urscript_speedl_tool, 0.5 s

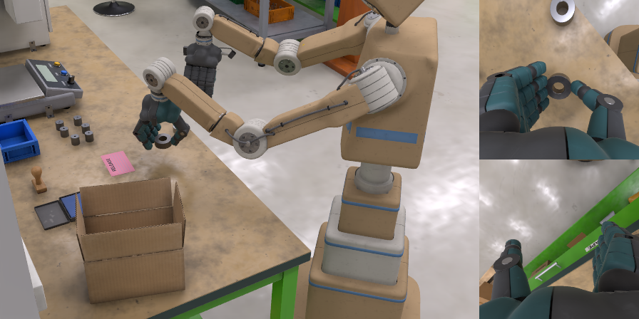R -107 1023 2021, 0 100 0, -25 0 -97, 156, tips 0 -96 181, 43 93 184, 14 93 184, -14 93 184, -43 93 184. L -220 1012 1649, -3 96 27, 97 9 -22, 47, tips 0 37 179, 43 -35 183, 14 -35 183, -14 -35 183, -43 -35 183. Camera 1089, 1 55 83, 100 -2 0

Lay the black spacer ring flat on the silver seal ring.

speedl(in_tool([0.000, -0.002, 0.000, 0.00, 0.00, 0.00]), a=5) # right
rq_move(0) # right
set_thumb([0.000, 0.000, 0.000]) # right
set_index([0.000, 0.000, 0.000]) # right
set_middle([0.000, 0.000, 0.000]) # right
set_ring([0.000, 0.000, 0.000]) # right
set_little([0.000, 0.000, 0.000]) # right
speedl(in_tool([0.194, 0.000, 0.047, -0.17, -0.10, 0.27]), a=5) # left
rq_move(203) # left
set_thumb([0.000, 0.000, 0.000]) # left
set_index([0.000, 0.000, 0.000]) # left
set_middle([0.000, 0.000, 0.000]) # left
set_ring([0.000, 0.000, 0.000]) # left
set_little([0.000, 0.000, 0.000]) # left
